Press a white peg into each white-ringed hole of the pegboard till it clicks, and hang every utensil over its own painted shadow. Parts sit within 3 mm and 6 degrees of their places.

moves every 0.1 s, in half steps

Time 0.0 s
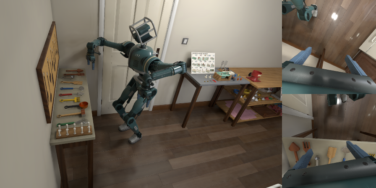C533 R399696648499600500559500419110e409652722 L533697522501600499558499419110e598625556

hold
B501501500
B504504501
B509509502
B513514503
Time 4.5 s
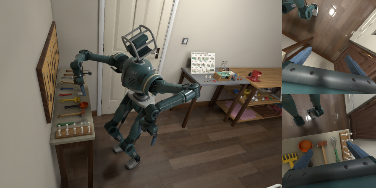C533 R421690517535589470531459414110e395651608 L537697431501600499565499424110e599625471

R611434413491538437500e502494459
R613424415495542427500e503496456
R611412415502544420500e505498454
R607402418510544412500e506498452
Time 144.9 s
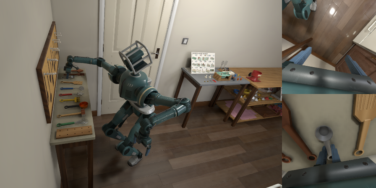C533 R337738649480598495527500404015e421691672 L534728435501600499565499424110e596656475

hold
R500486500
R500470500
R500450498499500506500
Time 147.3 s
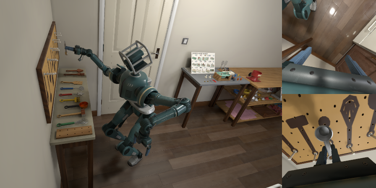C533 R343648635408476469532500405015e439717676 L534728435501600499565499424110e596656475

R468492486497500507500
R482498494
R493500497500500502500
hold
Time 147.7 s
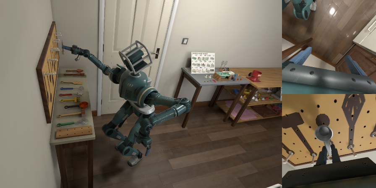C533 R339647633409472469533500405015e437715676 L534728435501600499565499424110e596656475

hold
R490504500
R481506498500502502500
R474504493
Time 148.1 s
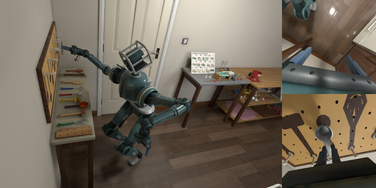C533 R337648633409472469532500405015e436714675 L534728435501600499565499424110e596656475

R474500491
R476498493
R478502492
R480504494e492486502
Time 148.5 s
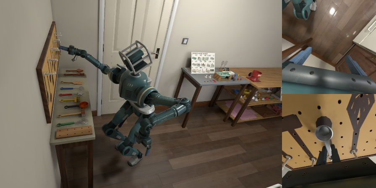C533 R332648631409472469532501405015e433712675 L534728435501600499565499424110e596656475

R484506493e497486505
R489506496
R496504499
R498504500
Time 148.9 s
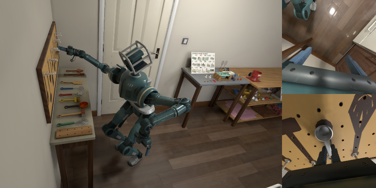C533 R329650630409471469532501405015e433710675 L534728435501600499565499424110e596656475

hold
hold
hold
R500500500500500500523
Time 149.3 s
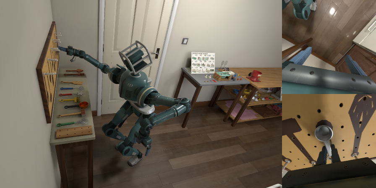C533 R329650630409471469532501405015e433710675 L534728435501600499565499424110e596656475

hold
hold
R500500500
hold
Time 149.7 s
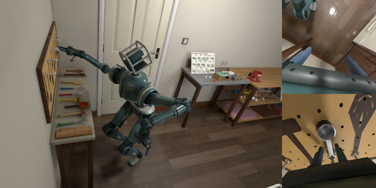C533 R329650630409471469532501405038e433710675 L534728435501600499565499424110e596656475

hold
hold
hold
hold
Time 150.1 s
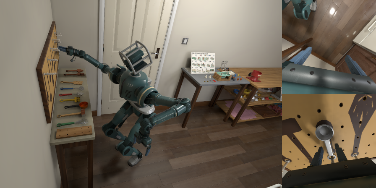C533 R329650630409471469532501405038e433710675 L534728435501600499565499424110e596656475

hold
hold
hold
R515504505500500500522
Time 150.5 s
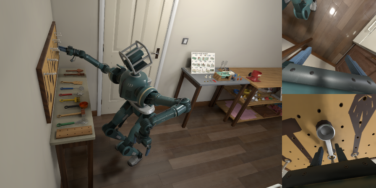C533 R329650630409471469532501405038e433710675 L534728435501600499565499424110e596656475

R531510510
R544518515503500493500
R546526515505500485500
R541544510508500472500
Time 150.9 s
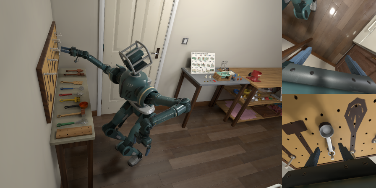C533 R337653633408477469532501405060e440713678 L534728435501600499565499424110e596656475

R528560504510500461500e525494513
R512576498512500452500e510484510
R501586494514500448500e495474507
R498592488515502446500e487466507
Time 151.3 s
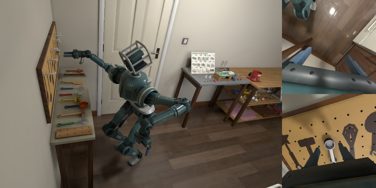C533 R341666633405504468532499405060e443710680 L534728435501600499565499424110e596656475

R499592488515502444500e478466503
R504590489515502444500
R511590492515502446500
R517588492517504445500
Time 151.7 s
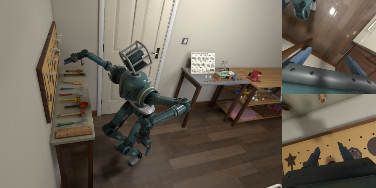C533 R342688631417548473529497404060e438703681 L534728435501600499565499424110e596656475

R521586492517504445500
R525584491515504446500
R529584492515504446500e464474485
R529582492517504445500
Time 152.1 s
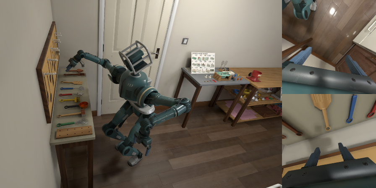C533 R346703629438576481526497403060e432696679 L534728435501600499565499424110e596656475

R527580490518504447500
R521572494514504452500
R516562497512504461500
R508550498508502472500
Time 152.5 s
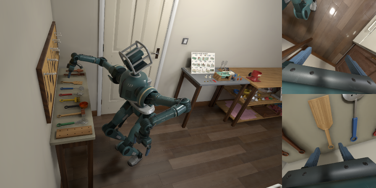C533 R351721627472596493522499402060e424690674 L534728435501600499565499424110e596656475

R504538499505502483500
R500522500502502491500
hold
hold
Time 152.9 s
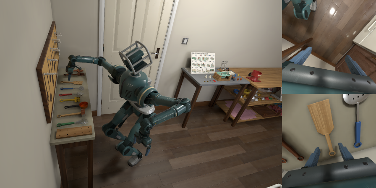C533 R351726627480598496520500402060e422688673 L534728435501600499565499424110e596656475

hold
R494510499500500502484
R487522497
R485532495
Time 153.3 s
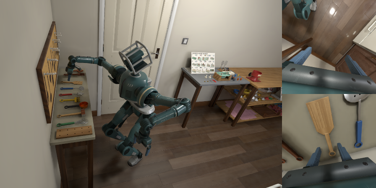C533 R351728627479598496520500402053e421688672 L534728435501600499565499424110e596656475

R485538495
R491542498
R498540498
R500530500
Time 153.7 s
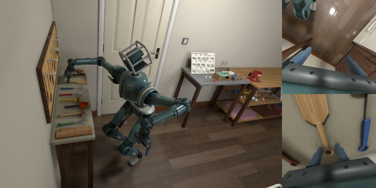C533 R348737626479598496520500402044e420688672 L534728435501600499565499424110e596656475

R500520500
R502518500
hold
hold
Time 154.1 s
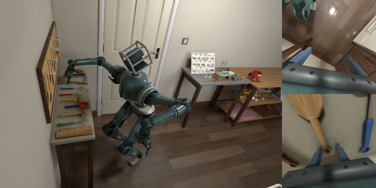C533 R348737626478597496520501402045e421688672 L534728435500600499565499424110e596656475

R500504502499500496515
R502488502
R504464501
R506444501
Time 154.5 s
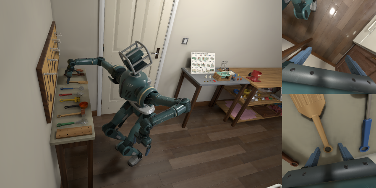C533 R348734626479598496520501402060e421688672 L534728435501600499565499424110e596656475

R508448500
R506464501
R504480501
hold
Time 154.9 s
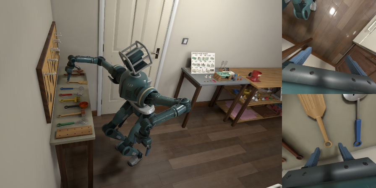C533 R350726626479598496520500402060e421687672 L534728435501600499565499424110e596656475

hold
hold
hold
R511500504500498500500
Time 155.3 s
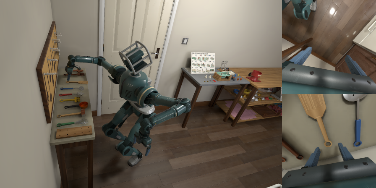C533 R350726627479598496520500402060e421687672 L534728435501600499565499424110e596656475

R525500511
R543500518500496500500e533526522
R551500520500494500500
R547500519500494500500
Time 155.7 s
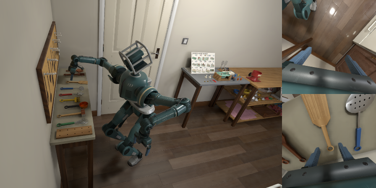C533 R358726630479598495523500403060e427692676 L534728435501600499565499424110e596656475

R534500515500496498500
R518500506
hold
R500500502500500500500
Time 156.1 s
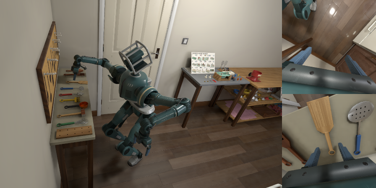C533 R362726631480598495525500403060e430694678 L534728435501600499565499424110e596656475

hold
R500502500500500500484
R497510496
R493522497
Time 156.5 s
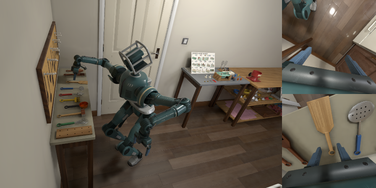C533 R362727631480598495525500403046e430694678 L534728435501600499565499424110e596656475

R491534498500502500500
R493542497
R495542497
R498538498
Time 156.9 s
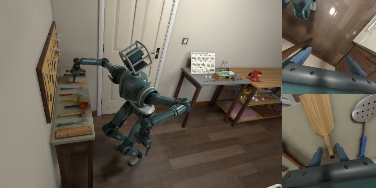C533 R361735631480598495524500403044e430693678 L534728435501600499565499424110e596656475

R500530500
R500520500
R500510500
hold
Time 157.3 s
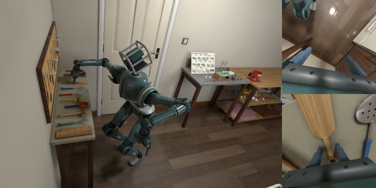C533 R360738631480598495524500403044e431693679 L534728435501600499565499424110e596656475

hold
R500504500500500500460
R500500500500500500460
R500498500500500500460
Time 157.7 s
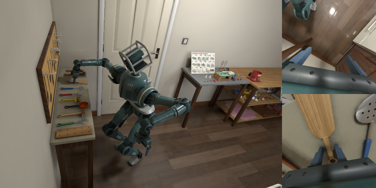C533 R360738631480598495524500403036e431693679 L534728435501600499565499424110e596656475

hold
hold
hold
hold
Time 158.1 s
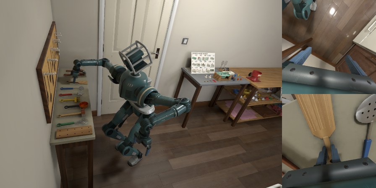C533 R360738631480598495524500403015e431693679 L534728435501600499565499424110e596656475

hold
R500484500
R500468498
R501450494499500504500e492508493
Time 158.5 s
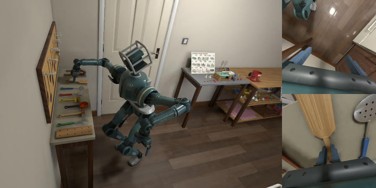C533 R360735631480598495524500403015e431693679 L534728435501600499565499424110e596656475

R501436485498500509500e495506497
R504424458492500522500e498502498
R508422429491500535500e495502497
R508422404487500544500
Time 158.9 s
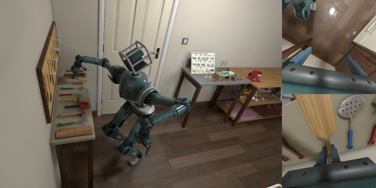C533 R361720622465593491524500403015e430694678 L534728435501600499565499424110e596656475

R512428391485500546500
R513430385486500548500
R513428385486498548500
R511424387486498548500
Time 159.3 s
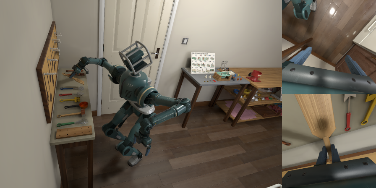C533 R364705599436574482525498403015e424690674 L534728435501600499565499424110e596656475

R512418391486498548500
R514412393486496550500
R519408396486496550500
R526406400486496550500e444440426
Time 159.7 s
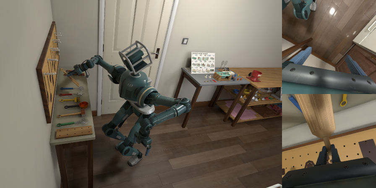C533 R367687576414545475527498404015e412680663 L534728435501600499565499424110e596656475

R533404403486496550500e448434417
R537402406486496550500e454434408
R542406407486496550500e458442398
R537410413488496548500e469448400
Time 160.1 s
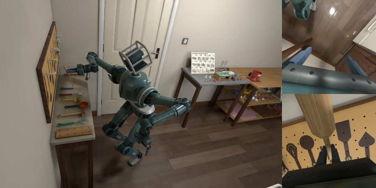C533 R375666557405509470530499405015e402667644 L534728435501600499565499424110e596656475

R528420419489496543500e481454408
R504438432491498533500
R485458446492498522500
R470478465497498513500
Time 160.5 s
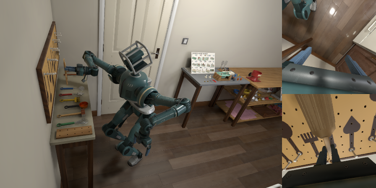C533 R376653542406484469532500405015e398660628 L534728435501600499565499424110e596656475

R467492480499498506500
R478498492
hold
hold
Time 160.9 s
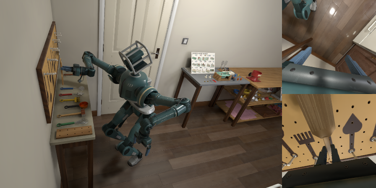C533 R372652539407481468533500405015e398661627 L534728435501600499565499424110e596656475

R500500500
R498500498
R489500494498500502500
R480500490499500504500
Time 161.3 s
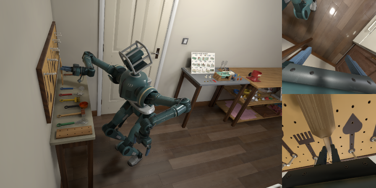C533 R371652539407481468533500405015e398661627 L534728435501600499565499424110e596656475

R473500487
R473500489500500502500e500498498
R476500491
R478502492
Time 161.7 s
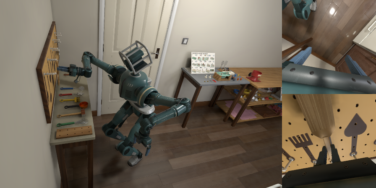C533 R366652537408479468532501405015e398662626 L534728435501600499565499424110e596656475

R480506492
R482510494
R489508496
R496506499
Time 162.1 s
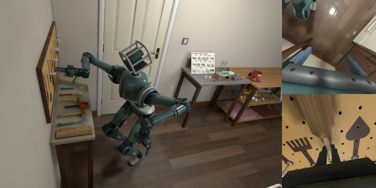C533 R362653535408479468533501405015e397663626 L534728435501600499565499424110e596656475

hold
hold
hold
R500500500500500500523
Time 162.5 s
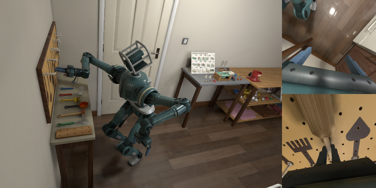C533 R362654535408479468532501405015e397663626 L534728435501600499565499424110e596656475

hold
hold
hold
hold
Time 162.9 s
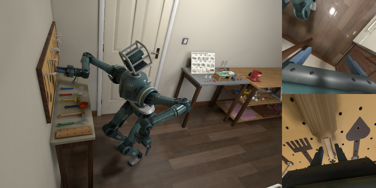C533 R362653535408479468533501405038e397663626 L534728435501600499565499424110e596656475

hold
hold
hold
hold
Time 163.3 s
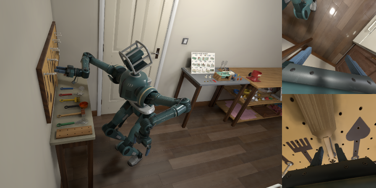C533 R362653535408479468532501405038e397663626 L534728435501600499565499424110e596656475

hold
hold
hold
hold
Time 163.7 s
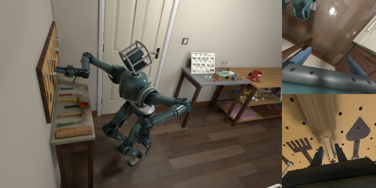C533 R362653535408479468532501405038e397663626 L534728435501600499565499424110e596656475

hold
hold
R500500500500500500462
hold
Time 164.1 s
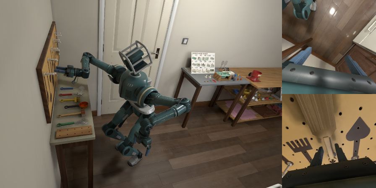C533 R362653535408479468532501405037e397663626 L534728435501600499565499424110e596656475

hold
hold
hold
hold
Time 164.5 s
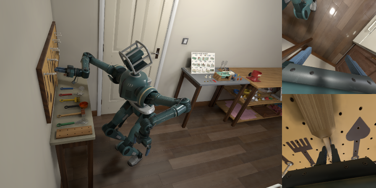C533 R362654535408479468532501405015e397663626 L534728435501600499565499424110e596656475

hold
hold
R500498500
R500496500
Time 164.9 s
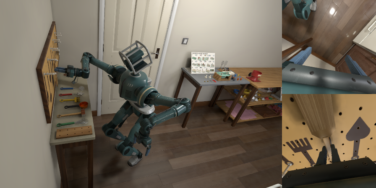C533 R362653535408479468532501405015e397663626 L534728435501600499565499424110e596656475

R498496498
R496498499
R498502498
R500504500
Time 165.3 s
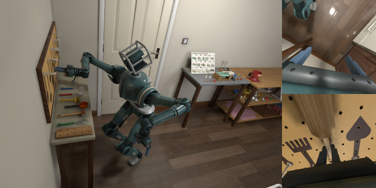C533 R361653535408479468532501405015e397663626 L534728435501600499565499424110e596656475

hold
hold
hold
R500500500500500500523
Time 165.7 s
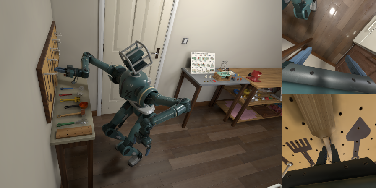C533 R361654535408479468533501405015e397663626 L534728435501600499565499424110e596656475

hold
hold
hold
hold
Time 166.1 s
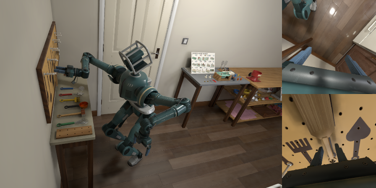C533 R361653535408479468533501405038e397663626 L534728435501600499565499424110e596656475

hold
hold
hold
hold
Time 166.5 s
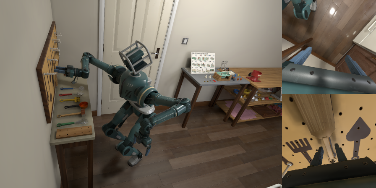C533 R361654535408479468533501405038e397663626 L534728435501600499565499424110e596656475

hold
hold
R513504505500500500522
R527508511
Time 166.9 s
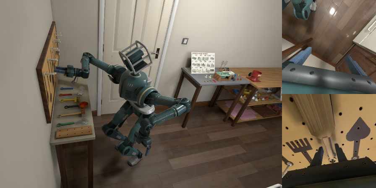C533 R362654535408479468532501405038e397663626 L534728435501600499565499424110e596656475

R540516516503502493500e503492504
R546526517505502487500e504488499
R540540516509502476500
R526554515511502465500
